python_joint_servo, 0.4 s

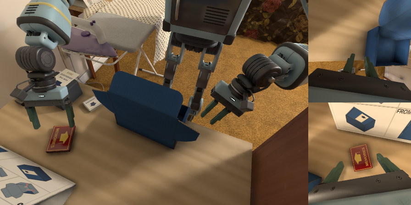R joints 85 34 -106 46 108 -37 -18, 664 -340 77, 43 20 -88, 40 -92 -2, 99. L joints 54 42 -65 105 53 -61 49, 465 132 92, 31 -38 -87, -19 -92 34, 30. Torso joints 508. Base. Camera 838 43 565, -60 -17 -78, -33 94 4
right.servo_j([1.489, 0.589, -1.841, 0.803, 1.887, -0.646, -0.312])
right.gripper.move(0.099)
left.servo_j([0.948, 0.730, -1.142, 1.840, 0.932, -1.059, 0.856])
left.gripper.move(0.030)
torso.move(0.508)
base.move(0.000, 0.000, 0.000)

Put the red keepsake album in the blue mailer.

right.servo_j([1.475, 0.561, -1.825, 0.749, 1.897, -0.661, -0.343])
left.servo_j([0.947, 0.729, -1.143, 1.839, 0.931, -1.058, 0.856])
